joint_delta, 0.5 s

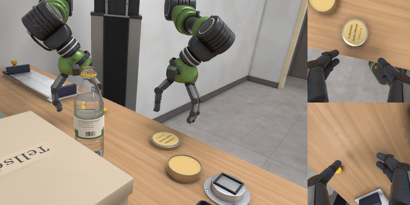R joints -8 18 73 41 -93 81, 567 -81 56, 6 3 -100, 28 -96 -1, 84, tips 0 -51 145, 12 50 147, -12 50 147. L joints 6 24 64 37 -106 46, 608 194 60, 19 -12 -97, -60 -80 -2, 93, tips 0 55 146, 12 -55 147, -12 -55 147. Torso joints 815. Camera 1259 49 359, -92 12 -38, 9 99 8

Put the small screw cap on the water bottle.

R469424617510489451470t500519499i500484499m500484499 L494381633644674451482t500492500i500506499m500506499
